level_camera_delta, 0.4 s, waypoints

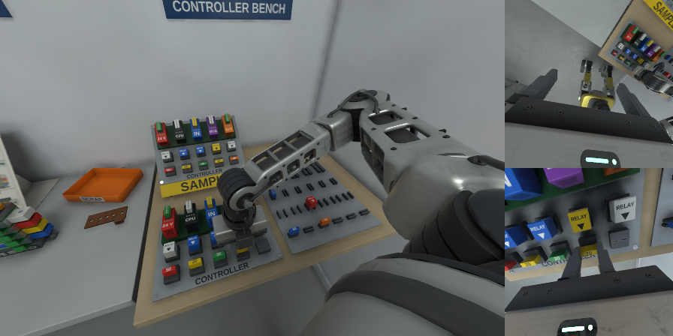R -27 438 230, 0 100 0, 95 0 30, 28. L -331 5 76, 0 100 0, 81 0 58, 110. Base. Head -36 38. Camera 477, 0 62 78, 100 0 0

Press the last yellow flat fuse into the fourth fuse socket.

R500511500500500500473 L500500501500500500500 B500500500
